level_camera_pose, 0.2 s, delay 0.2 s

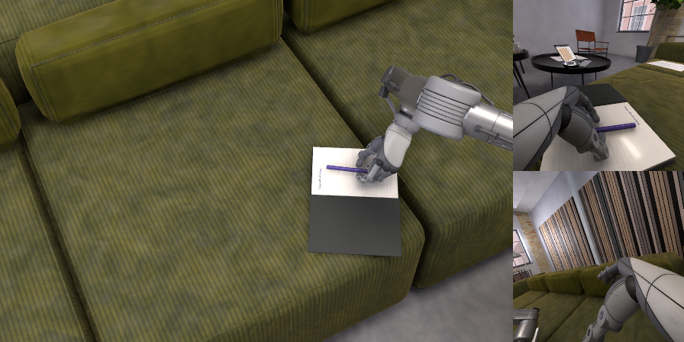R 706 1058 1324, -79 49 -36, -54 -29 79, 104, tips 9 -10 133, 25 112 135, 7 113 135, -11 113 131. L 195 1372 971, -63 78 0, 7 5 100, 11, tips 16 -31 123, 18 -70 124, 6 -46 79, -11 -43 71. Camera 1392, -3 81 58, 100 4 0
R677765581421549464446471579104t500500500i500500500m500500500r500500500 L549843493437578500507505600011t500500500i500500500m500500500r500500500

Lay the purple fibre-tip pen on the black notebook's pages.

L550838492437578500507505600014t499503500i500497500m500500501
